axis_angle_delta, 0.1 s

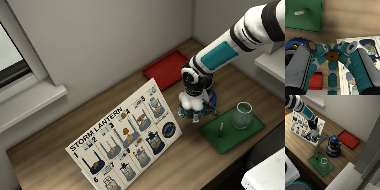R 470 155 182, 0 -1 -100, 70 71 -1, 21, tips 0 -19 146, 16 -5 146, 11 15 146, -11 15 146, -18 -6 146. Base. Camera 9 518 1065, 58 -22 -78, -49 -87 -12

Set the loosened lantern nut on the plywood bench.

position: -1.6 0.9 -3.8; rotation: 0.03 0.00 -1.00 22.0; gripper: 0.7; thumb: 0.0 0.9 -0.5; index: -0.7 0.3 -0.4; middle: -0.6 -0.9 -0.6; ring: 0.6 -1.1 -0.6; little: 1.1 0.4 -0.6
